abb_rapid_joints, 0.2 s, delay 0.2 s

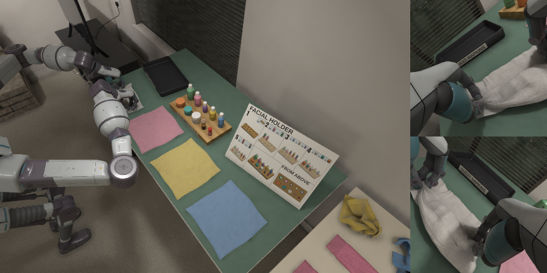R joints 108 33 -74 117 44 -88 67, 722 15 29, 1 0 -100, 99 16 1, 0, tips 23 54 150, 30 72 154, 6 69 153. L joints 107 59 -71 118 55 -71 49, 744 217 26, 0 0 -100, -98 18 0, 0, tips 23 -63 150, 30 -83 154, 6 -60 152. Torso joints 280. Base. Camera 470 -1043 1054, 36 48 -80, 79 -61 -1
T_ROB_R: MoveAbsJ [107.8,33.2,-73.6,116.5,43.9,-88.4,67.2], vmax, fine, tool0;
T_ROB_R: g_MoveTo 0.0;
T_ROB_R: Set_thumb [22.6,53.8,150.3];
T_ROB_R: Set_index [30.1,71.6,154.1];
T_ROB_R: Set_middle [5.9,69.2,153.5];
T_ROB_L: MoveAbsJ [106.9,59.1,-71.4,117.6,55.0,-71.0,49.2], vmax, fine, tool0;
T_ROB_L: g_MoveTo 0.0;
T_ROB_L: Set_thumb [23.4,-62.8,149.7];
T_ROB_L: Set_index [30.2,-82.7,153.6];
T_ROB_L: Set_middle [6.0,-60.2,151.7];
Set_torso [279.9];
Set_base [0.0,0.0,0.0];

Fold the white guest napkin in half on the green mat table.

T_ROB_R: MoveAbsJ [107.8,33.0,-73.4,115.6,43.9,-87.9,66.5], vmax, fine, tool0;
T_ROB_R: g_MoveTo 56.4;
T_ROB_R: Set_thumb [21.5,19.1,153.3];
T_ROB_R: Set_index [30.0,96.2,154.3];
T_ROB_R: Set_middle [6.0,96.2,154.1];
T_ROB_L: MoveAbsJ [106.9,58.5,-71.4,116.6,55.0,-70.9,48.7], vmax, fine, tool0;
T_ROB_L: g_MoveTo 56.7;
T_ROB_L: Set_thumb [21.1,-19.1,153.4];
T_ROB_L: Set_index [30.1,-96.6,154.6];
T_ROB_L: Set_middle [6.0,-96.9,155.4];
Set_base [0.1,-0.1,0.0];
